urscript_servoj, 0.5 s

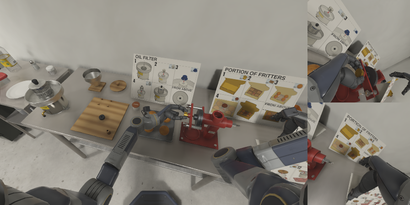R joints 22 36 39 116 -1 -114 -37, 358 -477 1071, 0 0 -100, 91 -42 0, 96, tips 15 -12 123, 21 106 124, 4 106 125, -13 107 122, -28 104 102. L joints -16 17 -7 67 96 -45 -5, 482 -152 992, -25 -97 0, -97 25 5, 20, tips 15 -30 124, 24 -63 125, 5 -65 125, -10 -42 57, -22 -42 51. Torso joints 670. Base. Head 0 50. Camera 110 -1 1527, 64 0 -77, 0 -100 0
servoj([0.3879, 0.6365, 0.6787, 2.0184, -0.0180, -1.9960, -0.6472]) # right
rq_move(0) # right
set_thumb([0.015, -0.012, 0.123]) # right
set_index([0.021, 0.106, 0.124]) # right
set_middle([0.004, 0.106, 0.125]) # right
set_ring([-0.013, 0.107, 0.122]) # right
set_little([-0.028, 0.104, 0.102]) # right
servoj([-0.2816, 0.2913, -0.1223, 1.1743, 1.6677, -0.7878, -0.0803]) # left
rq_move(203) # left
set_thumb([0.015, -0.030, 0.124]) # left
set_index([0.024, -0.063, 0.125]) # left
set_middle([0.005, -0.065, 0.125]) # left
set_ring([-0.010, -0.042, 0.057]) # left
set_little([-0.022, -0.042, 0.051]) # left
set_torso([0.670])
set_base([0.000, 0.000, 0.0000])
set_head([0.0022, 0.8706])

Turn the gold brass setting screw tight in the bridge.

servoj([0.3870, 0.6362, 0.6782, 2.0177, -0.0186, -1.9949, -0.6464]) # right
servoj([-0.3005, 0.2968, -0.0975, 1.1330, 1.7689, -0.7995, -0.2519]) # left
rq_move(243) # left
set_thumb([0.018, -0.059, 0.112]) # left
set_index([0.022, -0.050, 0.120]) # left
set_middle([0.005, -0.050, 0.118]) # left
set_ring([-0.011, -0.043, 0.056]) # left
set_little([-0.021, -0.041, 0.052]) # left
